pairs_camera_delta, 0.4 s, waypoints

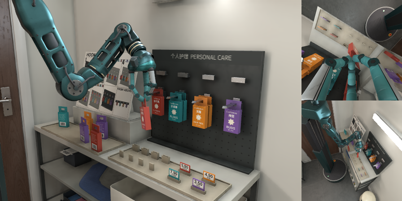R -20 -11 886, 10 99 8, -73 2 68, 0, tips 0 -8 152, 9 5 152, -6 3 152. Base. Camera 427, 0 -98 -21

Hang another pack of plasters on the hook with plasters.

position x=-1 y=-25 z=+94 rotation rx=+3.7 ry=-29.4 rz=+3.7 grip=-1 thumb thumb_x=+0 thumb_y=+8 thumb_z=-3 index index_x=-11 index_y=-6 index_z=-7 middle middle_x=+9 middle_y=-6 middle_z=-6
